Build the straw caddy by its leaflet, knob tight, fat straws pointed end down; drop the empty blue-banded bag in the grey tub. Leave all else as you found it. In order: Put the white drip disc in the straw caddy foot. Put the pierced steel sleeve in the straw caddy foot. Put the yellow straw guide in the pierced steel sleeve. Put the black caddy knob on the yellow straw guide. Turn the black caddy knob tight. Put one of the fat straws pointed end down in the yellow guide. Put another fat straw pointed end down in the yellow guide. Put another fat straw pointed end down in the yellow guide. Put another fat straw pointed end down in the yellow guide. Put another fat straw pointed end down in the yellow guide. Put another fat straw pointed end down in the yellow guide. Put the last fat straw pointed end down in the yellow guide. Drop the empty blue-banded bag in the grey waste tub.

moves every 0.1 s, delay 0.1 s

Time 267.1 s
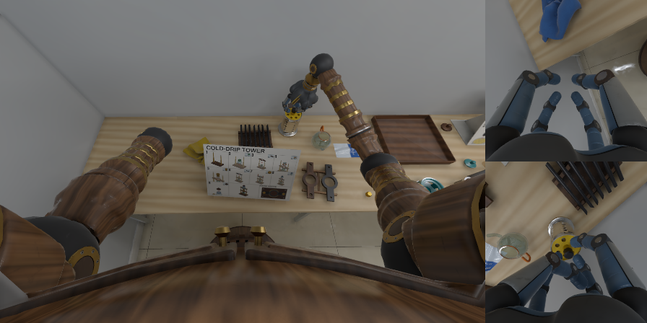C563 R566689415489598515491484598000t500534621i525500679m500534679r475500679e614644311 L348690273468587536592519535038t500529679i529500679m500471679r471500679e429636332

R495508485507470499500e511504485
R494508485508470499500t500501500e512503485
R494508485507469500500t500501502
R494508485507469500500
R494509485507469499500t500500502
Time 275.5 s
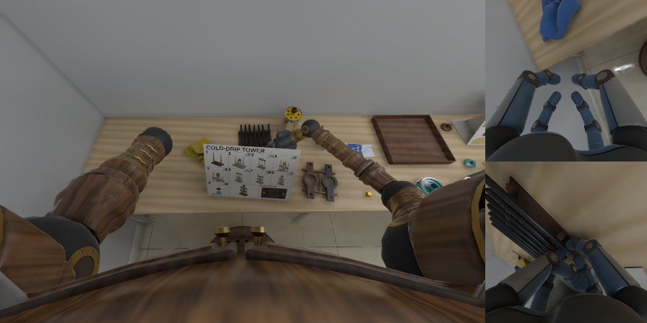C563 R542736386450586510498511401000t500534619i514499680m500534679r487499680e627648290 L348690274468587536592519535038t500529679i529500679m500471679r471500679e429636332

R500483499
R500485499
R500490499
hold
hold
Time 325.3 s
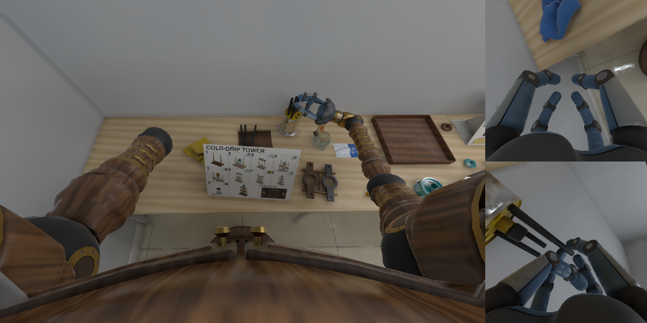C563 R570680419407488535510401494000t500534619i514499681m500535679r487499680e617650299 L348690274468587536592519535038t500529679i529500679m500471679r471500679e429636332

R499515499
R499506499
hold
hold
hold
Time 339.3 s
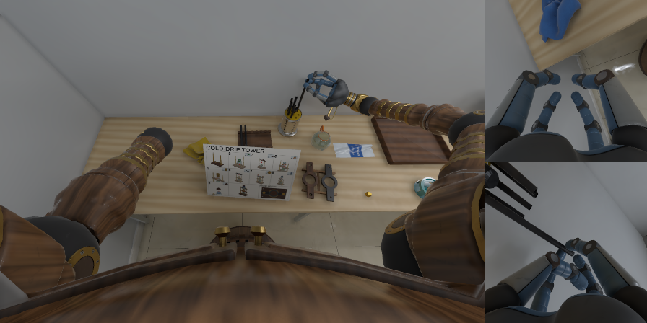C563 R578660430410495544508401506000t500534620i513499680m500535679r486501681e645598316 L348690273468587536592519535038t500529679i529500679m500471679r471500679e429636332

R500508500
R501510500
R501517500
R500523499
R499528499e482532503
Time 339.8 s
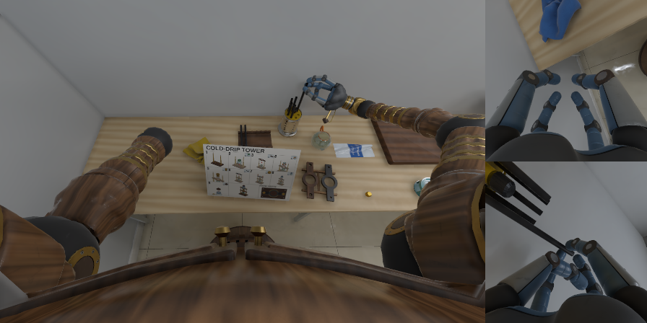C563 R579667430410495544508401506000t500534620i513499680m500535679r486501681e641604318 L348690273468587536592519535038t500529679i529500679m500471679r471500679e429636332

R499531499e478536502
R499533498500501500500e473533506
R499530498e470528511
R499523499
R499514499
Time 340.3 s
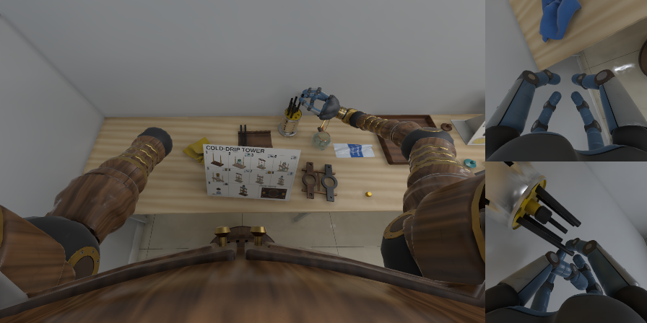C563 R579684430410495544509401506000t500534620i513499680m500535679r486501681e629620320 L348690273468587536592519535038t500529679i529500679m500471679r471500679e429636332

R499506499
hold
hold
hold
hold
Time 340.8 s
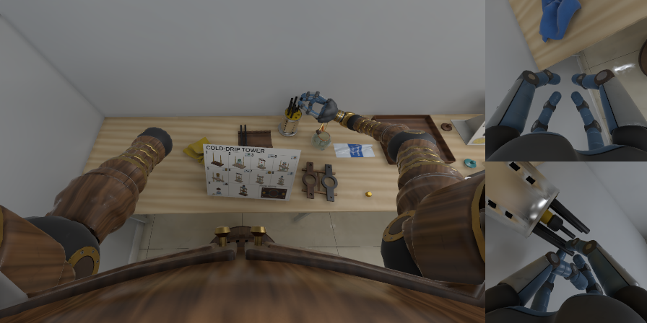C563 R579688430411495545509401506000t500534620i513499680m500535679r486501681e625624321 L348690273468587536592519535038t500529679i529500679m500471679r471500679e429636332

Rt500499499i504500501r496498501
hold
Rr496497501
Rt500501501i504500500r496499500
Rt500501502i504500500r496501500
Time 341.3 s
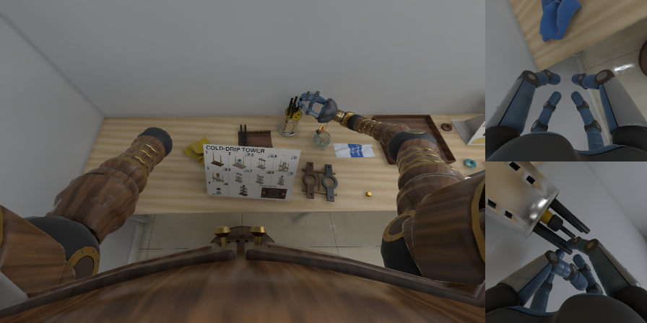C563 R579688430411495545509401506000t500533619i516499681m500535679r482498682e625624321 L348690273468587536592519535038t500529679i529500679m500471679r471500679e429636332

Rt500501502i504501500r496502500
Ri504501500r496501500
Rt500500498r498501500
Rt500499499i501500499r500500499
Rt500499499i499500499r502500499
Ri499500499
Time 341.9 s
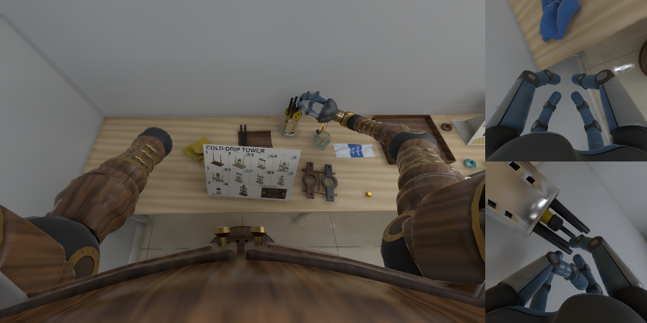C563 R579688430411495545509401506000t500534620i521500680m500535679r478500681e625624321 L348690273468587536592519535038t500529679i529500679m500471679r471500679e429636332

Ri499500499r502500498
R499497498t500501501
R500493497
R504486496
R510476493t500500501
R514467490t500499499
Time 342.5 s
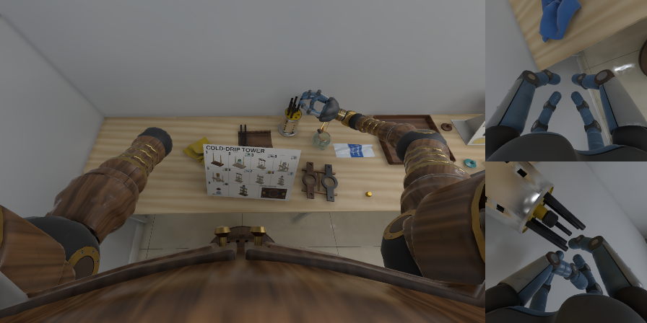C563 R580684429411495545509401506000t500534621i519500679m500535679r480500679e629621319 L348690273468587536592519535038t500529679i529500679m500471679r471500679e429636332

R513465488499500499500
R507469489496502498500
R490481493492504496500t500500499e526466487
R473492496488506494500e520467491
R460498498485509492500t500500501e515466497
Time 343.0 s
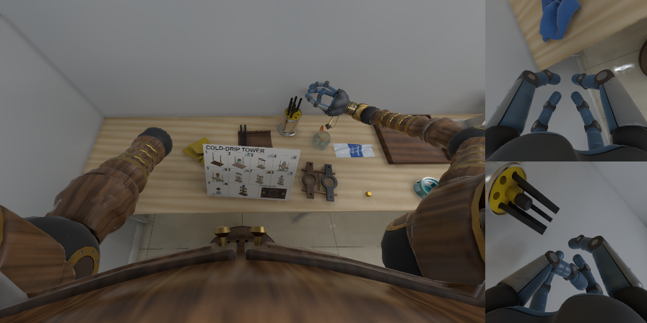C563 R581670426413503549505401515000t500534620i519500679m500535679r480500679e647604310 L348690274468587536592519535038t500529679i529500679m500471679r471500679e429636332

R455500498483511491500t500501502e510463503
R451502498481511490500
R451502498481511489500e496472516
R450501499481511489500t500499498e490476521
R451503499481511490500t500499499e486489522
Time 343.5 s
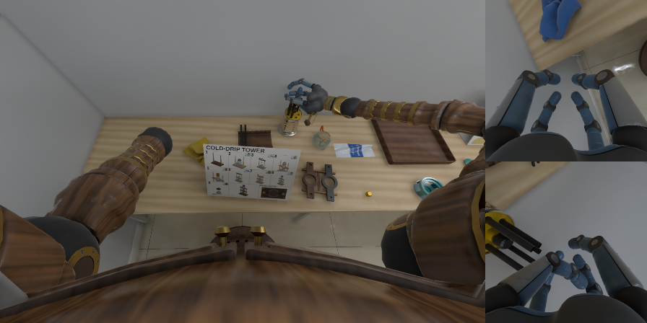C563 R557673426428536560495412547000t500535622i520500679m500535679r480500679e652587311 L348690274468587536592519535038t500529679i529500679m500471679r471500679e429637332

R452504498481510490500t500499499e483504521
R453505498481510490500t500500499e478511524
R453510501479511490500t500501500e466508536
R450519503475511490500t500500501e453516543
R453532503472509492500t500500502e445531540
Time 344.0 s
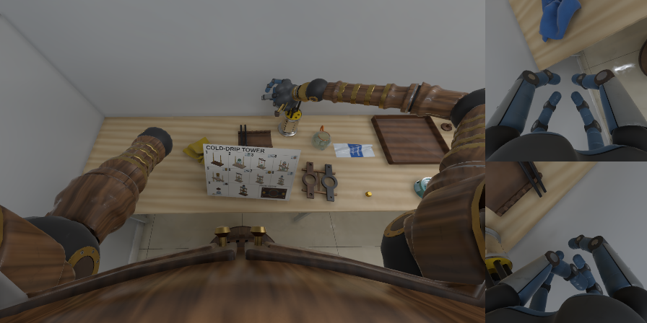C563 R531679426449569551494438578000t500534620i520500679m500535679r480500679e641588324 L348690274468587536592519535038t500529679i529500679m500471679r471500679e429636332

R462546502471506495500e440531537
R476551501474502498500
R489550502479500502500t500500498
R497548502482500504500
R500544501485499504500
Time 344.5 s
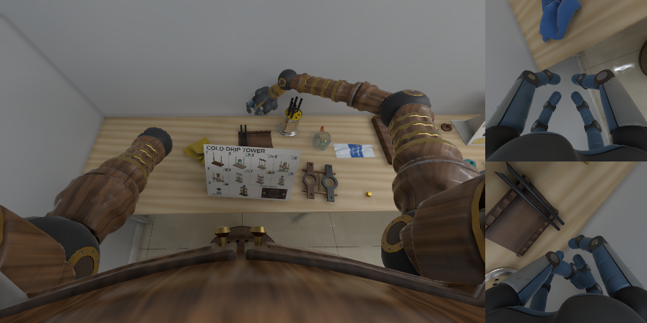C563 R517706426454588514497483598000t500534620i520500679m500535679r480500679e614605339 L348690273468588536592519535038t500529679i529500679m500471679r471500679e430636332

R501537500488499503500
R501525500492499502500e466515506
R500514500496500501500t500500501
Rt500500502
hold
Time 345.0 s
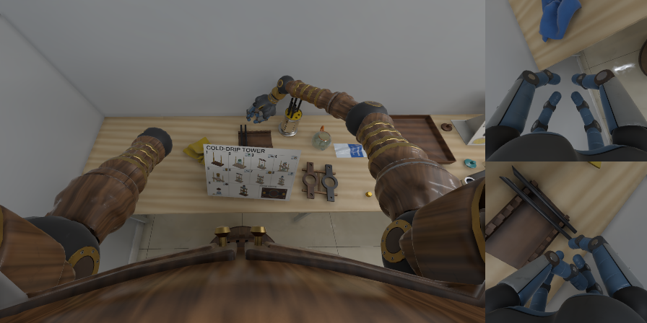C563 R516721426450586497496500600000t500534620i520500679m500535679r480500679e596618342 L348690273468588536592519535038t500529679i529500679m500471679r471500679e430636331

R502498499
Rt500500498
hold
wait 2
Rt500500501
R502499499
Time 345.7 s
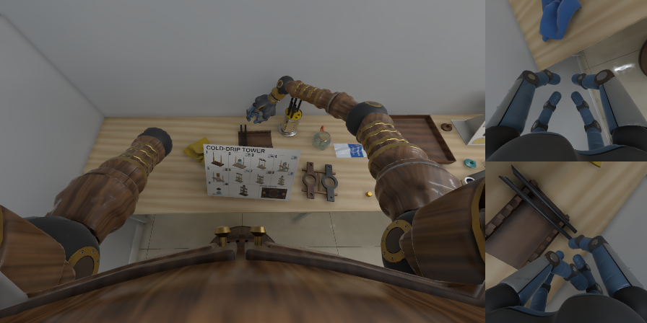C563 R516721426450587498496500600000t500534619i520500679m500535679r480500679e596618342 L348690273468587536592519535038t500529679i529500679m500471679r471500679e429637332

Rt500500502
hold
hold
Rt500500498
hold
R498503498
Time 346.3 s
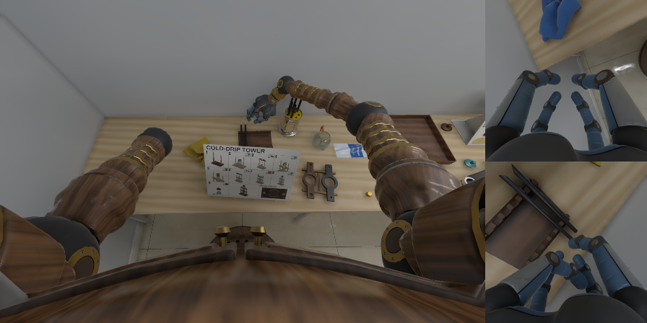C563 R517721426450587498496500600000t500534620i520500679m500535679r480500679e596618342 L348690273468587536592519535038t500529679i529500679m500471679r471500679e429637332

R495508498
R489518498t500500501
R485526498
R484527497t500500502
R487521497
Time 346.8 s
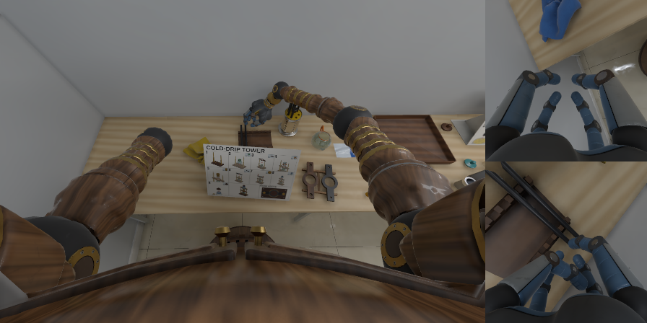C563 R511730426450586498496500600000t500534620i520500679m500535679r480500679e587622342 L348690273468587536592519535038t500529679i529500679m500471679r471500679e429636332

R492514497
R495509498t500500498
R498504499
hold
hold
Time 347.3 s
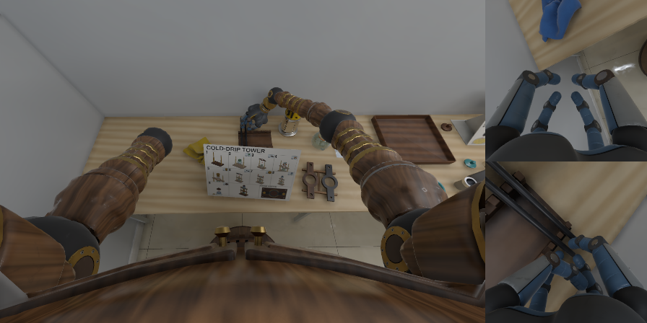C563 R508737426450587498496500600000t500534619i520500679m500535679r480500679e578626341 L348690273468587536592519535038t500529679i529500679m500471679r471500679e430637332

R501499498500500500500t500500501
hold
Rt500500502
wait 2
Rt500500498i496500500r498500500
Rr504500500
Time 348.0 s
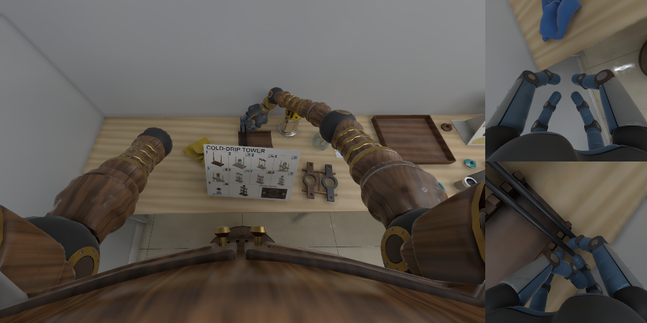C563 R508737426450587498496500600000t500534621i520500679m500535679r480500679e578626342 L348690273468587536592519535038t500529679i529500679m500471679r471500679e430637332

Ri496500500
Ri496500500
Rt500500501i496500500r504500500
Ri496500500r504500500
Rt500500502i495500499r504500500
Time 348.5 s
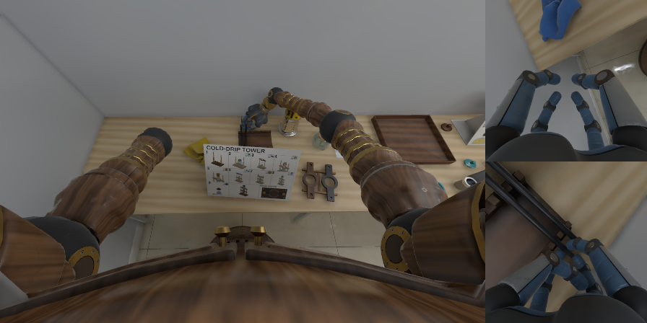C563 R508737426450587498496500600000t500534620i514500680m500535679r484500679e578626341 L348690273468587536592519535038t500529679i529500679m500471679r471500679e430637332

hold
Ri494500498r504500499
Rt500500498i493500497r505500499
Ri491499496
Ri491499495
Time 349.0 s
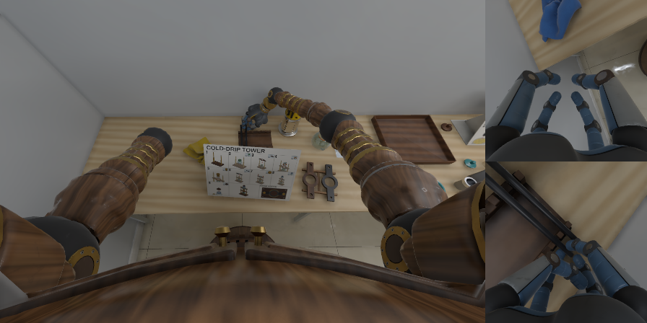C563 R508737426450587498496500600000t500534620i512500680m500535679r485500681e578626341 L348690273468587536592519535038t500529679i529500679m500471679r471500679e430637332

R501497498
R501493498
R501485499e506491504
R505473499502498501500e521487503
R510461499505496503500e537484499
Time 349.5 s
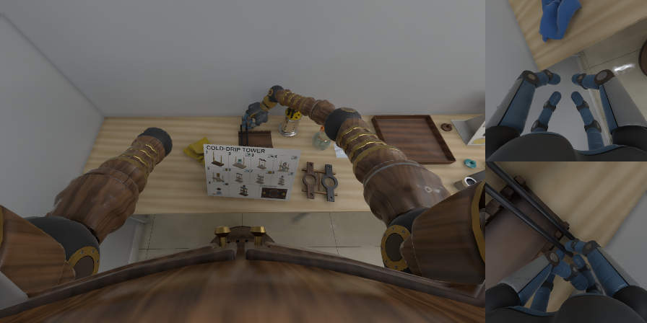C563 R508732426450587498496499600000t500534619i511499679m500535679r484500682e581624342 L348690273468588536592519535038t500529679i529500679m500471679r471500679e430637332

R519453498509494506500e551482494
R526447498513492508500e557485486
R529444498514491509500e555491479
R530443498515491510500e550496475
R533445497517491511500e547501469
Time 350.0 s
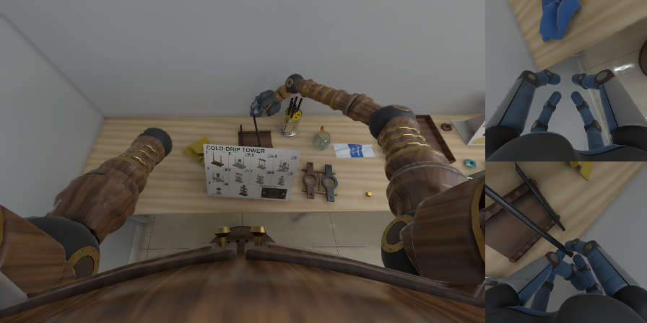C563 R519705426440579510484476596000t500534619i511499679m500535679r484500682e611615336 L348690273468587536592519535038t500529679i529500679m500471679r471500679e429636332

R537447495519491511500e544507462
R542451492521491511500e540516455
R545455489523492511500e534524450
R548459487525493511500e525532445
R551462486526493512500e514538444
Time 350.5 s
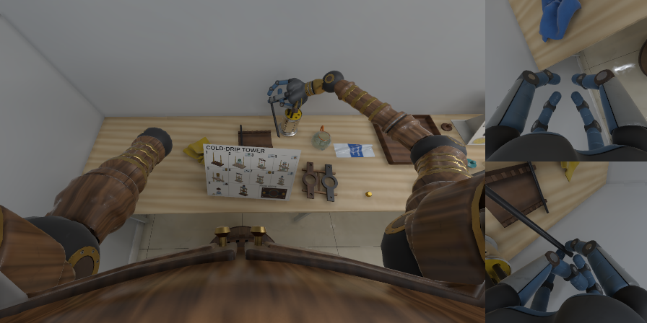C563 R541677423424559527479438575000t500534619i511499679m500535679r484500682e637619313 L348690273468587536592519535038t500529679i529500679m500471679r471500679e429637332

R552465485527493512500e503540448
R552467487528493512500e494538457
R552467492529494512500e486533472
R551468498529495511500e483525488
R545472504525496510500e484515504
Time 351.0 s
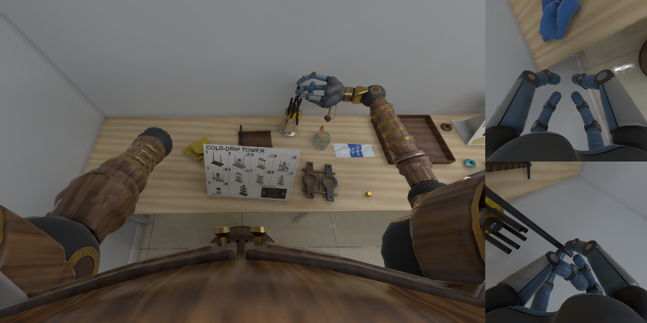C563 R569657418411523540489405530000t500534619i511499679m500535679r484500682e639639287 L348690274468587536592519535038t500529679i529500679m500471679r471500679e429637332

R537477507521497509500e487506514
R525483506515498507500
R514489504510499504500
R506494501
R501497499502500501500
